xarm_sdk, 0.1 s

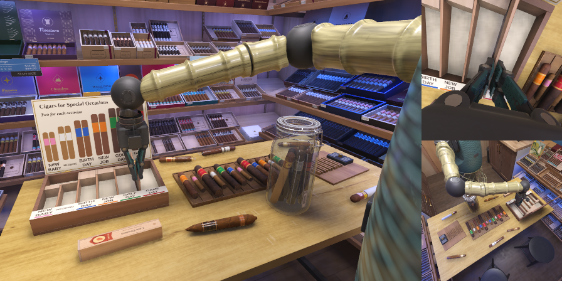R 810 -55 830, 5 -2 -100, -31 -95 0, 4. Base. Camera 156 228 1189, 70 -62 -36, -66 -76 1
arm.set_servo_cartesian([809.6, -54.8, 830.1, 179.9, -3.1, -18.2])
arm.set_gripper_position(32)
base.move(0.0, 0.0, 0.0)

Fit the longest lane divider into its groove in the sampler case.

arm.set_servo_cartesian([808.5, -54.6, 827.8, 179.9, -3.1, -18.2])
arm.set_gripper_position(0)
